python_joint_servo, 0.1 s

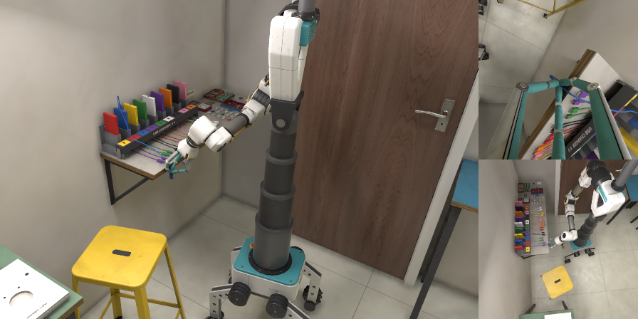R joints 19 11 -80 95 -13 -88 91, 442 62 797, 53 -10 -84, 82 -17 54, 0, tips 0 -4 200, 6 4 201, -6 5 201. Torso joints 522. Base. Camera -278 1327 1737, 27 -81 -52, -94 -34 4
arm.servo_j([0.333, 0.187, -1.399, 1.653, -0.219, -1.535, 1.597])
arm.gripper.move(0.000)
arm.move_thumb(0.000, -0.004, 0.200)
arm.move_index(0.006, 0.004, 0.201)
arm.move_middle(-0.006, 0.005, 0.201)
torso.move(0.522)
base.move(0.000, 0.000, 0.000)

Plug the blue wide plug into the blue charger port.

arm.gripper.move(0.017)
arm.move_thumb(0.000, 0.013, 0.194)
arm.move_index(-0.014, -0.008, 0.192)
arm.move_middle(0.013, -0.008, 0.191)
